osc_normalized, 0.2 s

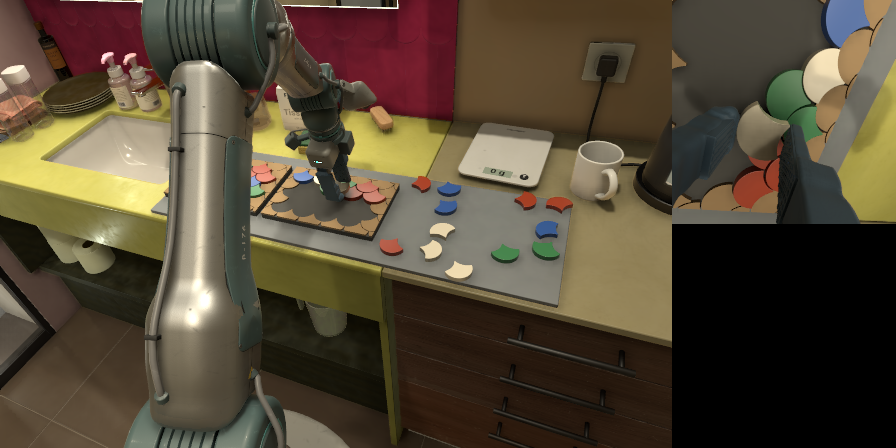R 659 148 882, 25 0 -97, 97 4 25, 37. Base. Camera -76 -242 1500, 65 37 -67, 40 -91 -12

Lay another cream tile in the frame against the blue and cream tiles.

[0.020, 0.218, 0.002, -0.003, -0.020, -0.450, 0.30, 0.000, 0.000, 0.000]
